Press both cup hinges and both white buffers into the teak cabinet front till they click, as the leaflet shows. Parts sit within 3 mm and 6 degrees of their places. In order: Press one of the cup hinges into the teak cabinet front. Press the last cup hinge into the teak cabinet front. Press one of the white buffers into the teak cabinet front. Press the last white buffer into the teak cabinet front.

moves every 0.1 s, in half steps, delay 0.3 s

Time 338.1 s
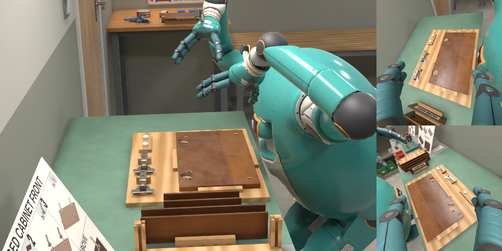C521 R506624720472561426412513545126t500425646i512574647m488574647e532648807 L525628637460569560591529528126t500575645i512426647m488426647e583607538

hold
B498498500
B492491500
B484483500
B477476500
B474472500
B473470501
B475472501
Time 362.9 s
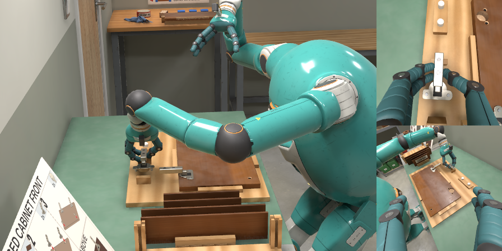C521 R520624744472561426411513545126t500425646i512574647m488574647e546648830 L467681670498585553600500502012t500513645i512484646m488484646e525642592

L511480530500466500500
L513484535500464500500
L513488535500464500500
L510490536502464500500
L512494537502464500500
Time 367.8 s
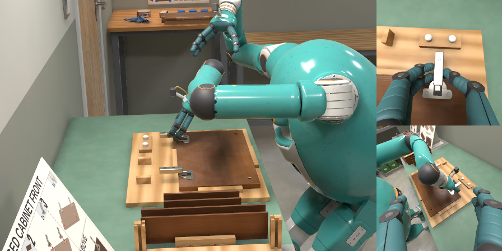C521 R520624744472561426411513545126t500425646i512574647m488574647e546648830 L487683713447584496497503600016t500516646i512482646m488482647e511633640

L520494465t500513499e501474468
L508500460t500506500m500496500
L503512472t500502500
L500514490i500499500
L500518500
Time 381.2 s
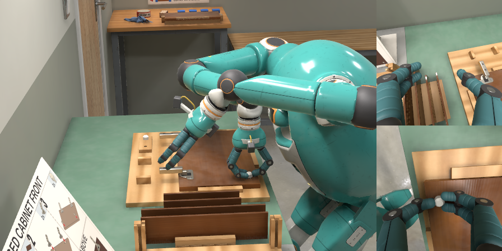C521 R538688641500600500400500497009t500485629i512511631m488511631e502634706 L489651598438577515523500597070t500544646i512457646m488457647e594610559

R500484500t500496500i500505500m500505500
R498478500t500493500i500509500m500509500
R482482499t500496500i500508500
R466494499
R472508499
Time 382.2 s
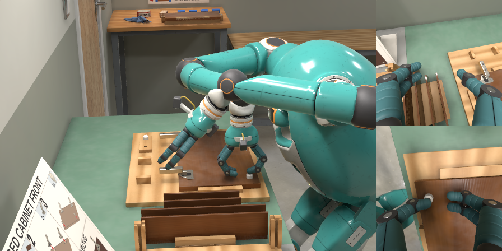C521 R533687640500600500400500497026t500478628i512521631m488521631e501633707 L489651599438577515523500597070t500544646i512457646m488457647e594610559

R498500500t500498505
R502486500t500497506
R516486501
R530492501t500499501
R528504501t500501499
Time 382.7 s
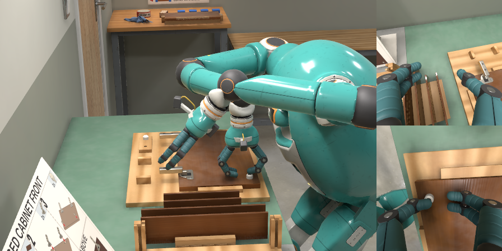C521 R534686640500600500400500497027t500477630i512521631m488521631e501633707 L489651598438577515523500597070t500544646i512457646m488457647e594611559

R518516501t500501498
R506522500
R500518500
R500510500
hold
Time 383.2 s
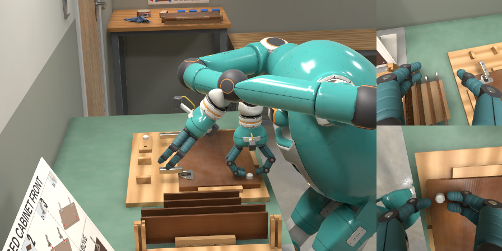C521 R539688641499600500400499497027t500477630i512521631m488521631e502633705 L489651598438577515523500597070t500544646i512457646m488457647e594610559

hold
R500502500t500504500i500496500m500496500
Rt500505500i500495500m500495500
Ri500495500m500495500
Rt500503500i500495500m500495500
Rt500503500i500495500m500495500
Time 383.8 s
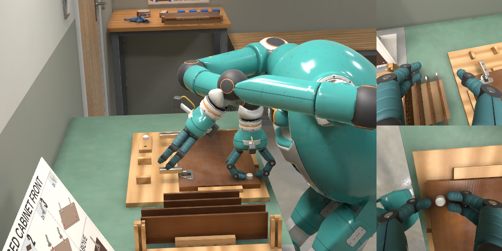C521 R539689641499600500400499497026t500478630i512521631m488521630e502634705 L489651598438577515523500597070t500544646i512457646m488457647e594610559

R500500500t500503500i500495500m500495500
R500496500t500503500i500495500m500495500
R500492500t500504500i500501500m500495500
R502492500t500499500i500499500m500499500
Rt500501498i500497498m500498498
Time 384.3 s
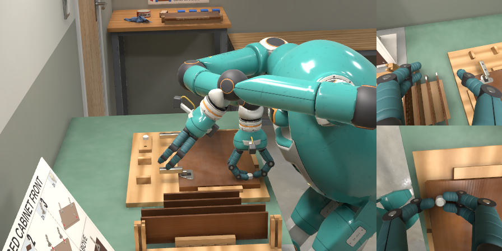C521 R539689641499600500400499497012t500484630i512513631m488513630e502634705 L489651598438577515523500597070t500544646i512457646m488457647e594610559

R500498500t500503497i500495497m500497497
Rt500504497i500494497m500496497
hold
Lt500505501i500495501m500496501
Lt500514502i500485502m500486502
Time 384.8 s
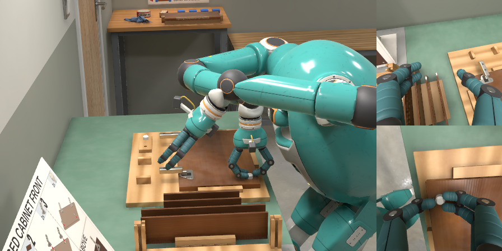C521 R539688641500600500400500497009t500486628i512513631m488511630e502634706 L489651598438577515523500597070t500544646i512457646m488457647e594610559

Lt500522502i500480502m500480502
Lt500525499i500475499m500475499
Li500482498m500482498
Lt500509498
hold
hold
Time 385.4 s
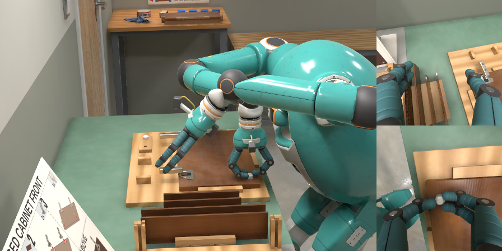C521 R539688641500600500400500497009t500486628i512513631m488511630e502633706 L489651598438577515523500597113t500566648i512436649m488436649e594610559

R502502500t500502500i500496498m500497499 L495504526496508498500t500496500i500504500m500504500
R502504500t500501500i500499500m500499500 L488510556490518494500t500488500i500512500m500511500
R502502500t500499500i500501500m500501500 L482514581488524489500t500489500m500511500
R500498500t500497500i500502500m500502500 L478516595488528489500t500490499i500510499m500510499e402522508
R500486500t500496500i500504500m500504500 L478516601486528489500t500493499i500510499m500510499e393518517
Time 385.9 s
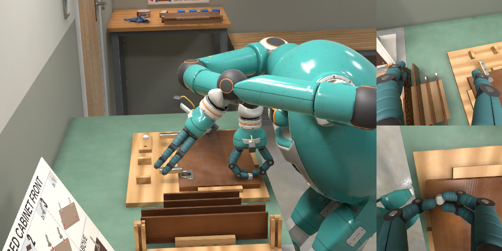C521 R539688641499600500400499497009t500486628i512513631m488511630e502634706 L488652601439577516525501597126t500574646i512427647m488428647e592611559

R498470504t500495500i500505500m500505500 L477516605486528489500t500494500i500511500m500511500e387518529
R483458525496504502500t500488501i500512500m500513500 L477518605486528489500t500495500i500512500m500512500e386520539
R466452551494510504500t500483504i500518503m500520504 L477518603486530489500t500494500i500512498m500512498e390514551
R455448568490516504500t500482511i500524514m500525515 L477518603488530489500t500492500i500512494m500512494
R449450578488518505500t500483514i500518513 L479518605487528487500t500492500i500513487m500513487
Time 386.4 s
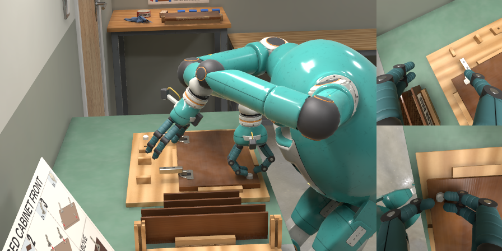C521 R539685641500600499400500497016t500483628i512517631m488515631e502632706 L483656626451585520549508587095t500558646i512446647m488446647e565617563

R442456582488518505500 L479518605486528489500t500491498i500512486m500512486
R438464581490518506500m500502502 L477518605486528489500t500491494i500510490m500510490
R436474581490518506500t500498502 L477518603486528489500t500491491i500510496m500510496
R434480583488518507500 L477516603486530489500t500490488i500506499m500506499e432498597
R432484585488518507500 L479518603488530489500t500489489i500505500m500505500e439496605
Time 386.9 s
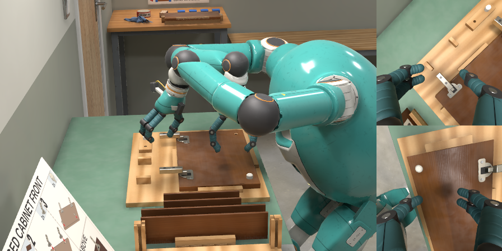C521 R525671661494599488401495513069t500457643i512543645m488543645e490625734 L477662657468593519574512566060t500546645i512468633m488468633e531621585

R434484583490518506500 L479516603488528489500t500491493i500504500m500504500e449494610
R434486583490518506500 L479518603486528489500t500493497e457496618
R436486583488518505500 L479518603486528491500t500494500e467502623
R436486585488518507500 L479520603486528491500t500495500
R436484587488518507500 L478526601488528489500t500495499m500501499
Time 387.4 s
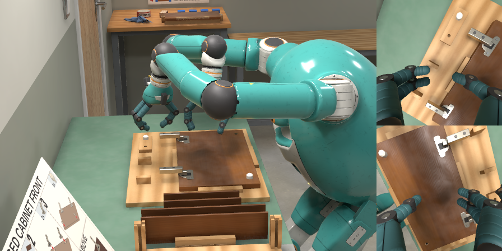C521 R508666682486597480405492529070t500456644i512543645m488543645e488625761 L472666683482597515589510544037t500531630i512477631m488477631e517620609

R436484589488518507500e563490619 L482544593486530489500t500495499i500503499m500503499
R434482589488518507500m500506500e573482613 L489560580486530491500t500501500i500501500m500501500
R436484593488520505500i500510500m500508500 L496554556490526494500t500503501i500499500m500499500
R440486595488520505500i500513500m500510500 L499538530494520498500t500504501
R440482595488520507500i500520501m500506500 L499522512496512502500t500503501i500499500
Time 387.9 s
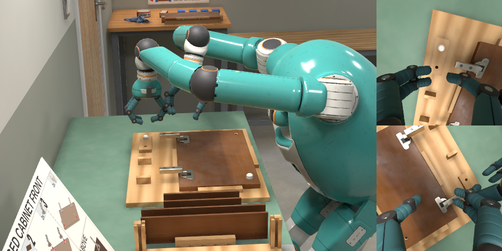C521 R492662705476593471411492545063t500456644i512535645m488537645e500625794 L466673710496600505598503518024t500520629i512479631m488479630e512622647

R446482596486518507500i500523501m500501500
R456486596486518505500i500507500m500498500 Lt500499500
R454484600488518507500i500506499 L500500502
R456484598488518505500i500499500
R458484596488518505500i500497500
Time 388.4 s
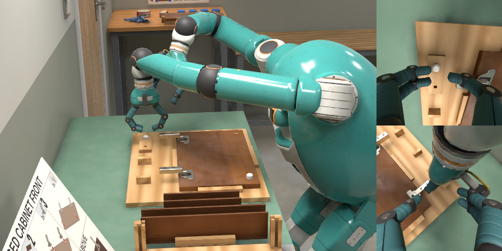C521 R476657734464587465422493563071t500456644i512543646m488545645e533614822 L465682718502600499600498504028t500524630i512479630m488478630e516627665

R456484596488518505500i500497500e566466507 L498500500
R456486592488518505500
R463490570490516506500
R476494547492512506500
R489496522
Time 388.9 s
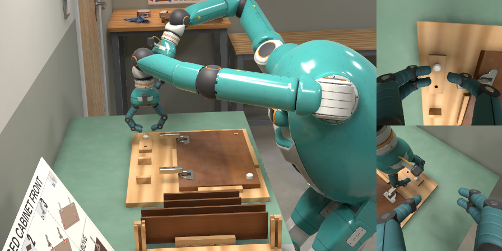C521 R465653758454581462433497574071t500456644i512544645m488543645e551603825 L465682718500600499600500503027t500522630i512479630m488478630e516627664

hold
R500500500500502500500
hold
hold
L498514502t500496500i500504500m500504500
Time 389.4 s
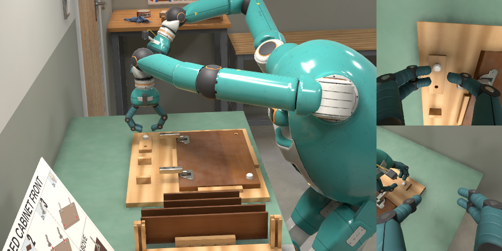C521 R459651770448576461440500580070t500456644i512544645m488543645e556601825 L465682718500600499600500503027t500522630i512479630m488478630e516627664

L496530504t500495500i500505500
L498534504i500505500m500504500
L498526500t500497500i500505500m500504500
L500518500t500497500i500505500m500504500
L502512500i500505500m500504500
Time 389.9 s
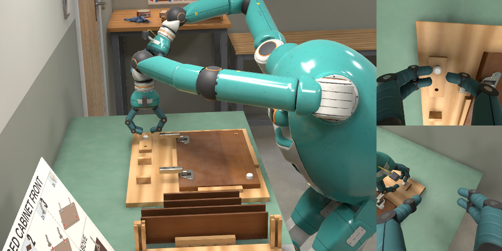C521 R459651770448576462440500580070t500456644i512544645m488543645e556601825 L465686719500600499600500503021t500519630i512481631m488481630e516628665

Lt500497500i500505500m500504501
L500502500t500497500i500505500m500504500
Lt500496500i500499500m500499500
L500504500t500500499i500501499m500501499
Lt500498498i500503498m500503498
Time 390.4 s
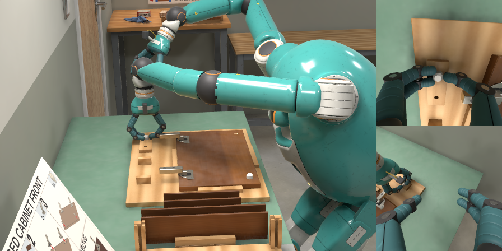C521 R459651770448576462440500580070t500456644i512544645m488543645e556601825 L465690719500600499600500503011t500515630i512488631m488486631e516631665

Lt500497497i500505497m500505497
L500502500i500504498m500504498
L502494500t500496498i500504498m500505498
L502484500i500504499
R500500500 L500474500
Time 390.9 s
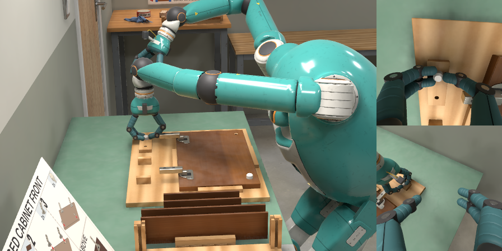C521 R459651770448576462440500580070t500456644i512544645m488543645e556601825 L465690719500600499600500503009t500514629i512488630m488487630e516631665

L504468500i500505498
L522456501
L542446500
L568454501
L588470502
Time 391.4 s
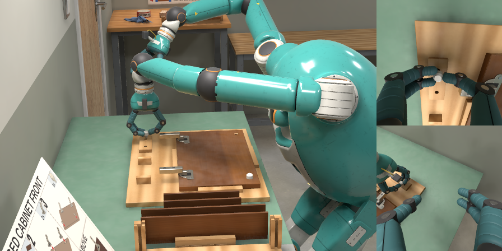C521 R459651770448576462440500580070t500456644i512544645m488543645e556601825 L465685719500600499600500503009t500514629i512489630m488487630e516628665

L596488502
L598498502
L600500502
L600500502
L600500502
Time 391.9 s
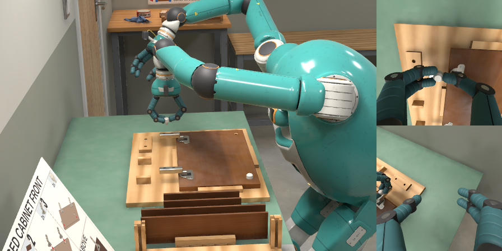C521 R459651770448576462440500580070t500456644i512544645m488543645e556601825 L487676719499600499600501503009t500514629i512489630m488487630e513622648

L598502502
L598502502502500498500
L600506504
L596518504
L588530502
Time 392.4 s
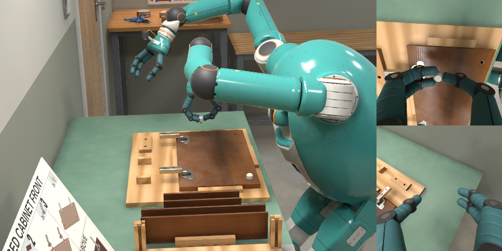C521 R459651770448576462440500580070t500456644i512544645m488543645e556601825 L512676719499600499600501503009t500514629i512489630m488487630e512621645

L564534501
L538528502
L516516501
hold
L500500500
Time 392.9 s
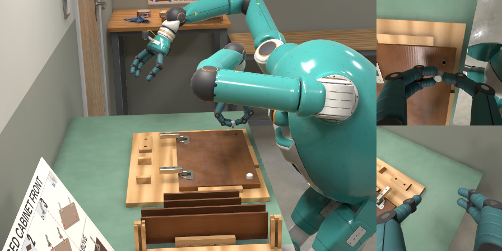C521 R459651770448576462440500580070t500456644i512544645m488543645e556601825 L536681720500600500600500503009t500514629i512489630m488487630e512623648

hold
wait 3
L497508514
L495514526
L497512518
L500510504
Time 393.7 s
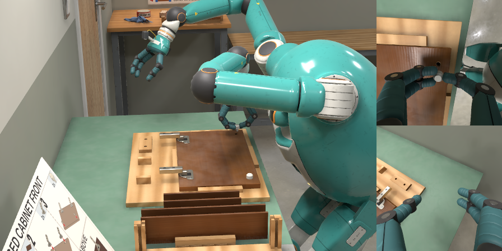C521 R459651770448576462440500580070t500456644i512544645m488543645e556601825 L538683720500600500600500503009t500514629i512489630m488487630e512625649

L500508494
L500508494
L500510498
L500512500
Lt500497499m500505497
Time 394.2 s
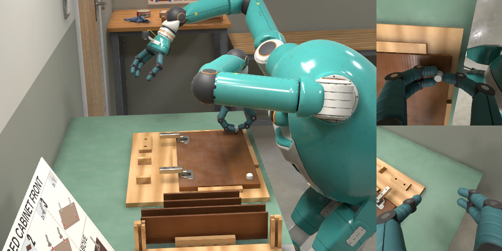C521 R459651770448576462440500580070t500456644i512544645m488543645e556601825 L537686723500600500600500503009t500514629i512489630m488487630e513626652

hold
hold
hold
hold
L498500498
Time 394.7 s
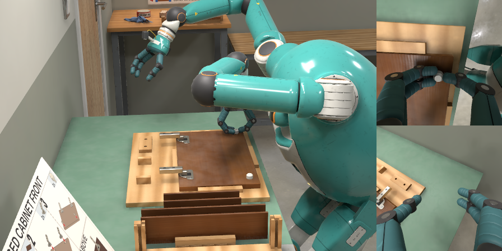C521 R459651770448576462440500580070t500456644i512544645m488543645e556601825 L537688722500600500600500503009t500514629i512489630m488487630e513628652

hold
hold
L500504498t500497499i500503498m500504498
Lt500499500i500501500m500501500
L500500498t500501500i500499500m500499500
L498494498t500502500i500498500m500497500
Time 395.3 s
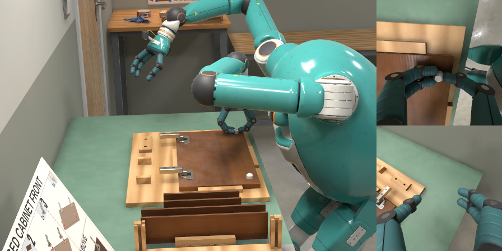C521 R459651770448576462440500580070t500456644i512544645m488543645e556601825 L537688722500600500600500503009t500514629i512489630m488487630e513628652

L500484498t500503500i500496500m500496500
L498478498t500504500i500495500m500495500
L480484497t500506500i500491500m500494500
L464494498i500493500m500495500
L474508499
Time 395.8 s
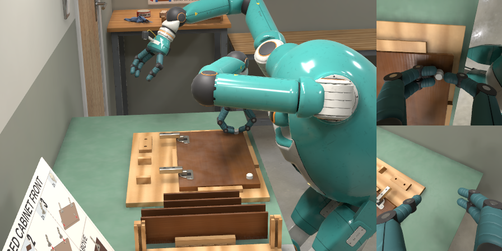C521 R459651770448576462440500580070t500456644i512544645m488543645e556601825 L537687722500600500600500503013t500516629i512487631m488485630e513627651

L490518500
L500520500
L500524500
L498524500t500502503
L496518500498500502500t500502505
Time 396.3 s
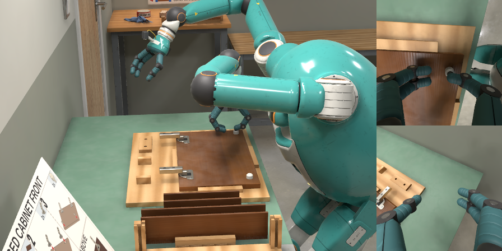C521 R459651770448576462440500580070t500456644i512544645m488543645e556601825 L532686722501600500600499503026t500522627i512479631m488479631e512627649

L496502500t500503506
L500488500t500503507
L516486501t500503506
L532492501e503482512
L528506501t500500499e502492508
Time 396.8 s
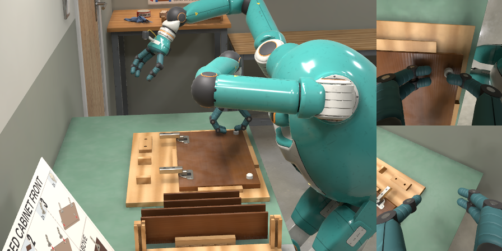C521 R459651770448576462440500580070t500456644i512544645m488543645e556601825 L533687722501600500600499503026t500521627i512479631m488479631e512627650

L516518501t500499497
L506520500
L502518500t500499499
L500512500
hold
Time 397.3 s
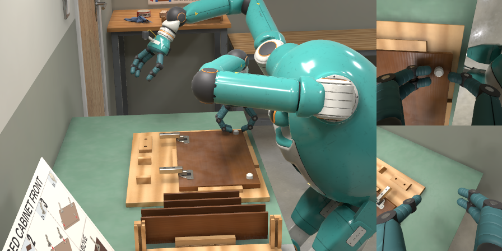C521 R459651770448576462440500580070t500456644i512544645m488543645e556601825 L538688722500600499600500503028t500523630i512479631m488479631e513626652

hold
Lt500495500i500505500m500505500
L500504500
Lm500505500
Lt500497500i500505500m500505500
L498502500
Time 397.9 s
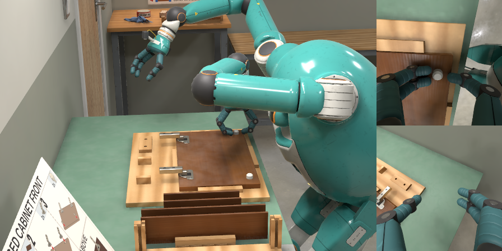C521 R459651770448576462440500580070t500456644i512544645m488543645e556601825 L538689722500600499600500503023t500521629i512481630m488481630e513627652

L498500500t500497500i500504500m500504500
L500496500t500497500i500499500m500504500
L502492500t500497500m500504500
Lt500496500m500504500
Lt500496500m500505500
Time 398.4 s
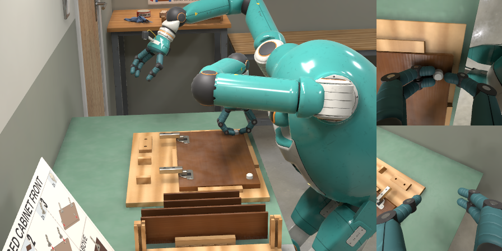C521 R459651770448576462440500580070t500456644i512544645m488543645e556601825 L538689722500600499600500503014t500517629i512485630m488487630e513627652

Lt500496500m500499500
Lt500500499i500501499m500501499
Lt500500499i500502500m500501499
L498502502t500505504i500496505m500494505
L498504502t500520514i500482513m500483511
L500502500t500529515i500476514m500468515
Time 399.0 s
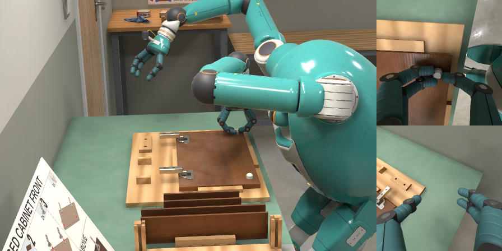C521 R459651770448576462440500580070t500456644i512544645m488543645e556601825 L538688722500600499600500503009t500513629i512484630m488490630e513626652

L500500498t500532512i500477511m500470511
L500498498t500531507i500478507m500472507
L494486496500498500500t500514502i500475505m500470505
L484466491506492500500t500501500i500477503m500474502
L477446487512484503500t500496499i500493500m500492500
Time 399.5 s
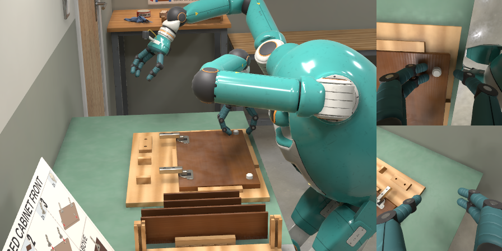C521 R459651770448576462440500580070t500456644i512544645m488543645e556601825 L538685722499600500600501503064t500546646i512465644m488466644e513625652

L467438483516476507500i500505499m500506499
L455436476520474507500i500508499m500510500
L445442472522472507500i500506500m500508500
L441448469520472509500i500503500
L437454469520472509500
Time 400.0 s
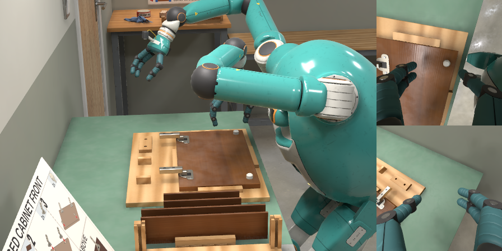C521 R459651770448576462440500580070t500456644i512544645m488543645e556601825 L532674719495599509599503517080t500547645i512450647m488449647e512620644

L435460467520472509500
L433464465520472509500
L433464467522472509500
L433466467522472507500
L435466467520472507500
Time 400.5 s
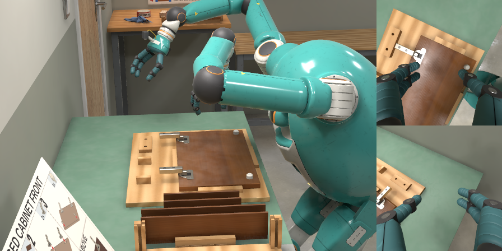C521 R459651770448576462440500580070t500456644i512544645m488543645e556601825 L515660711483595525590505543076t500547645i512454647m488454647e514617625

L449474476516476507500
L467484485512482507500
L484492493508490504500
hold
hold
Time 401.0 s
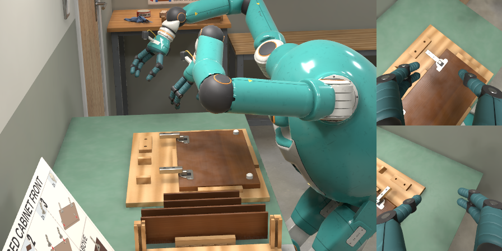C521 R459651770448576462440500580070t500456644i512544645m488543645e556601825 L498652704469588536577500564075t500547645i512454647m488454647e517618610

hold
hold
hold
L502502500
hold
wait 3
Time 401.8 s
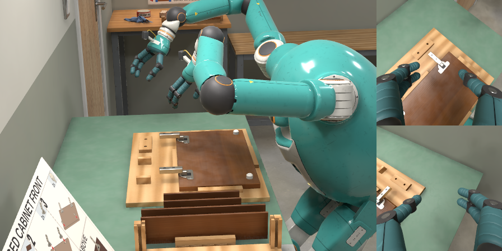C521 R459651770448576462440500580070t500456644i512544645m488543645e556601825 L497651703467587537575500566075t500547645i512454647m488454647e518618608

hold
hold
hold
hold
hold
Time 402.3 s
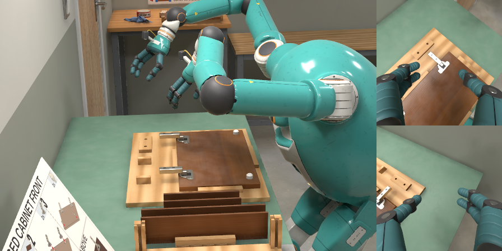C521 R459651770448576462440500580070t500456644i512544645m488543645e556601825 L497651703467587537575500566075t500547645i512454647m488454647e518618608

hold
hold
hold
hold
hold
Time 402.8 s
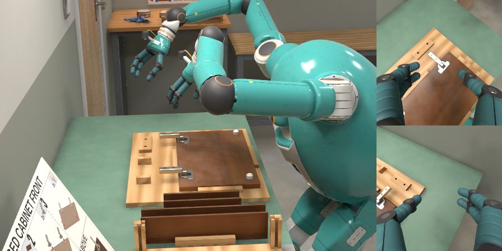C521 R459651770448576462440500580070t500456644i512544645m488543645e556601825 L497651703467587537575500566075t500547645i512454647m488454647e518618608

done
